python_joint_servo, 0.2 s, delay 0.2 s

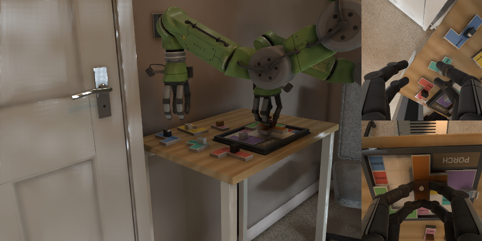R joints -31 -13 37 88 120 148 60, 390 -13 860, -1 0 -100, -1 100 0, 19, tips 19 -17 145, 18 17 146, -18 4 141, -18 -5 141. L joints 14 -5 53 70 105 164 -143, 488 298 936, 0 0 -100, 58 -82 0, 51, tips 18 34 147, 18 -33 146, -18 -33 146, -18 33 146. Torso joints 745. Base. Camera -219 892 1162, 73 -63 -26, -66 -75 -5
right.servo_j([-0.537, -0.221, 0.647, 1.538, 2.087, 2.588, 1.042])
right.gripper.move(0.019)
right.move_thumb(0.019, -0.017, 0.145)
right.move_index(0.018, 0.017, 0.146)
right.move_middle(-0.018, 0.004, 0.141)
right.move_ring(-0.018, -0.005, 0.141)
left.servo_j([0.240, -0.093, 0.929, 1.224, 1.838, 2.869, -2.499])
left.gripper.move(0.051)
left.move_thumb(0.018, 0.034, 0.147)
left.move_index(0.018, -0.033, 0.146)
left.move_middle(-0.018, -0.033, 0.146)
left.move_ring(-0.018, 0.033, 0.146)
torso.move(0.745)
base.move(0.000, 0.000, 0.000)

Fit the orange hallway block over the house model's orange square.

right.servo_j([-0.542, -0.197, 0.556, 1.560, 2.166, 2.488, 1.126])
right.gripper.move(0.004)
right.move_thumb(0.019, 0.016, 0.125)
right.move_index(0.018, -0.028, 0.114)
right.move_middle(-0.018, -0.027, 0.118)
right.move_ring(-0.018, 0.026, 0.118)
left.move_index(0.018, -0.034, 0.146)
left.move_middle(-0.018, -0.034, 0.146)
left.move_ring(-0.018, 0.034, 0.146)
